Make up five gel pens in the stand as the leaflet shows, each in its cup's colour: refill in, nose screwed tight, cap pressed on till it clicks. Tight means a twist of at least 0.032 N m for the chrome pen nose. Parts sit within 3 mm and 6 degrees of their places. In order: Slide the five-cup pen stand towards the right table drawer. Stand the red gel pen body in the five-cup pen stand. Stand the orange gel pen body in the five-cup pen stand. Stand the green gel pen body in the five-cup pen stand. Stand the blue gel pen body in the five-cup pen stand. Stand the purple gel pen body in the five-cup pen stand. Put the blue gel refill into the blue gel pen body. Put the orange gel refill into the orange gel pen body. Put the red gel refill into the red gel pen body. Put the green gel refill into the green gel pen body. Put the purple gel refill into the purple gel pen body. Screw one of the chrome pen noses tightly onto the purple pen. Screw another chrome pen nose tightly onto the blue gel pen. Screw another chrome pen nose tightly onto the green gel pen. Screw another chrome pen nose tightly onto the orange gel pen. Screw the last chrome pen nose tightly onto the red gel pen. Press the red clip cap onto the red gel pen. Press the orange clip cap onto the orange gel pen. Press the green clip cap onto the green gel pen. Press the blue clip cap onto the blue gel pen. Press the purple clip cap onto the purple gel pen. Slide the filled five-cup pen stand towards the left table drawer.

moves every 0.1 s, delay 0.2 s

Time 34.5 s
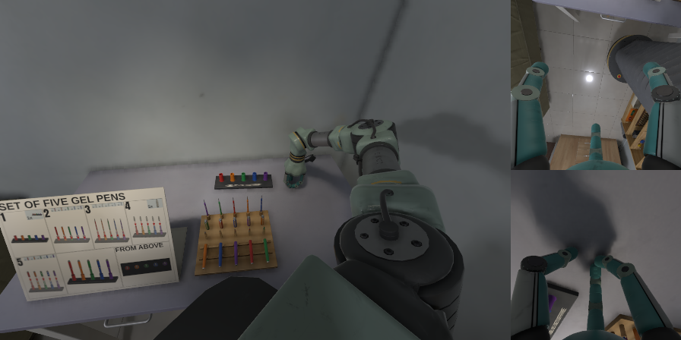C542 R542663406500600500498500400018t500463647i506502648m493503648e574570353 L393575243500600500572501570142t500582647i571459647m429459647e370535180 E455542

Rt500506500
Rt500506500
Rt500506500
Rt500506500
Rt500506500
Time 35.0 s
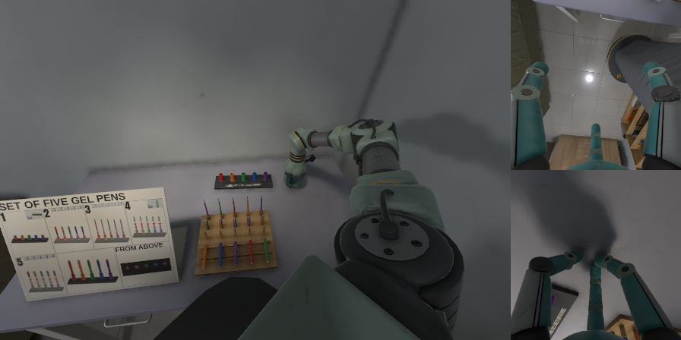C542 R542663406500600500498500400012t500472647i506502648m493503648e574570353 L393575243499600500572501570142t500582647i571459647m429459647e370535180 E455542

Rt500506500
Rt500506500
Rt500506500
Rt500506500
Rt500506500
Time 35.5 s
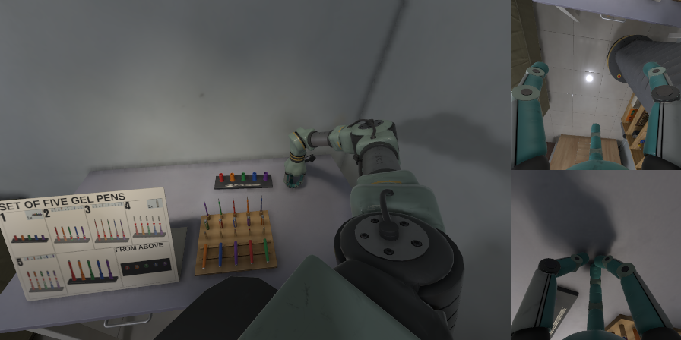C542 R542663406500600500498500400006t500481647i506502648m493503648e574570353 L393575243499600500572501570142t500582647i571459647m429459647e370535180 E455542

R499496499t500506500
R498488499t500506500
R495476499t500506500
R491463499t500506500
R483459499t500505498i493497496m508496496
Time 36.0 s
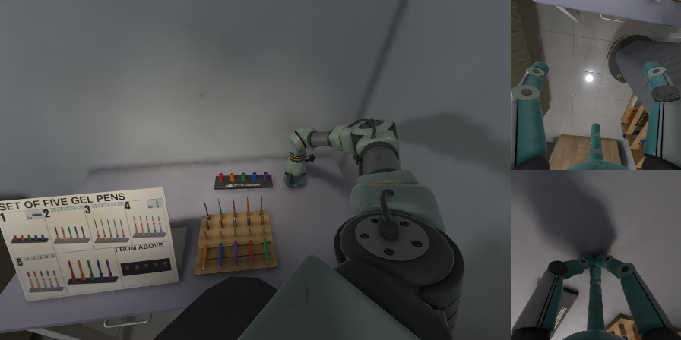C542 R541661406500600500498500400000t500490647i506503648m493503648e574568353 L393575243500600500572501570142t500582647i571459647m429459647e370535180 E455542

R469465500500499500500t500505497
R455476502500498500500t500504497m506496496
R443486504500497500500m507496496
R438492505500497500500t500505498
R437495505500497499500
